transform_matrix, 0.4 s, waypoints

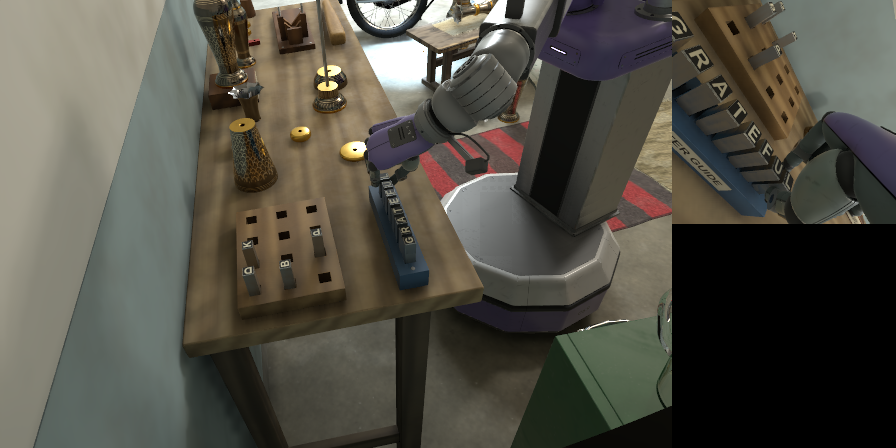R 653 244 67, -12 -41 -91, 94 -34 3, 0, tips 16 36 122, 16 65 123, 7 33 70, -8 28 65, -17 31 56. Base. Camera 970 783 564, -27 -67 -69, -89 45 -9
matrix: 0.314 0.942 -0.120 0.653 0.849 -0.335 -0.407 0.244 -0.424 0.026 -0.905 0.067; gripper: 0.000; thumb: 0.016 0.036 0.122; index: 0.016 0.065 0.123; middle: 0.007 0.033 0.070; ring: -0.008 0.028 0.065; little: -0.017 0.031 0.056
base: 0.000 0.000 0.000

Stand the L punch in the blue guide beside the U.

matrix: 0.314 0.942 -0.121 0.655 0.849 -0.335 -0.407 0.243 -0.424 0.025 -0.905 0.075; gripper: 0.008; thumb: 0.016 0.026 0.122; index: 0.016 0.072 0.123; middle: 0.007 0.033 0.075; ring: -0.008 0.029 0.068; little: -0.017 0.031 0.060
